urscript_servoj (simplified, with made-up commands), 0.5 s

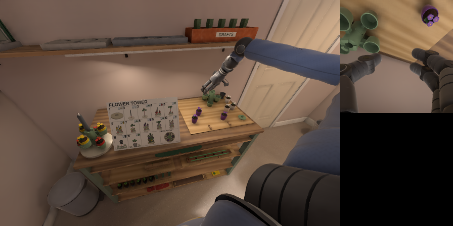R joints 132 80 -125 102 -68 2 11, 750 -660 205, 44 8 -89, -17 98 0, 56, tips 0 -40 176, 15 38 178, -15 38 178. Torso joints 600. Base. Head -25 39. Camera 132 -45 646, 70 -32 -63, -42 -91 0
servoj([2.3023, 1.4020, -2.1893, 1.7750, -1.1938, 0.0417, 0.1958])
rq_move(162)
set_thumb([0.000, -0.040, 0.176])
set_index([0.015, 0.038, 0.178])
set_middle([-0.015, 0.038, 0.178])
set_torso([0.600])
set_base([0.000, 0.000, 0.0000])
set_head([-0.4362, 0.6823])

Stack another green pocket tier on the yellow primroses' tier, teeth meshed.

servoj([2.2155, 1.3647, -2.2232, 1.5211, -1.0576, 0.1095, 0.0260])
rq_move(161)
set_torso([0.601])
set_base([0.000, 0.000, -0.0001])
set_head([-0.4338, 0.6821])
